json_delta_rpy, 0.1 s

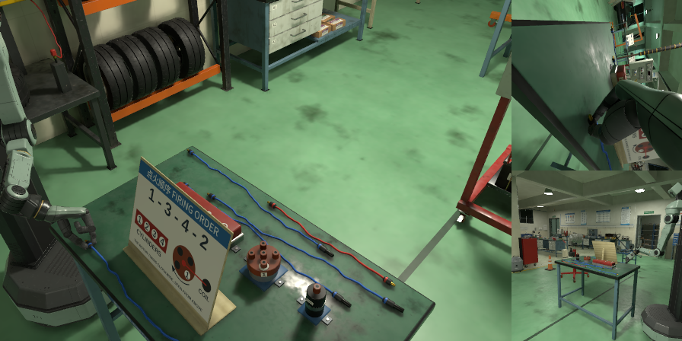R 494 -349 823, 52 -33 -79, 54 84 0, 1, tips 20 43 148, 21 72 151, 8 54 77, -13 51 68. Base. Camera 1251 -1153 1920, -18 75 -64, 98 22 -1

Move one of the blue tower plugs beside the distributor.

{"arm": {"position": {"x": 0.2, "y": 6.3, "z": 16.1}, "grip": 0.00}}
